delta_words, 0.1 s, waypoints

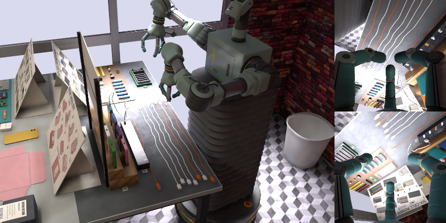R -52 797 1621, -17 97 -17, -68 -24 -69, 71, tips 0 -44 146, 38 22 147, -38 22 146. L 39 893 1335, 0 100 0, -17 0 -99, 18, tips 0 17 132, 15 -8 133, -15 -8 133. Base. Camera 1116, 2 59 81, 100 -3 0

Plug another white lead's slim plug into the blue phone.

R away 1 tipaway 0 close 1t500500500i500500500m500500500 L away 2 tipaway 0 close 1t500500501i499500500m500500500 B504528501
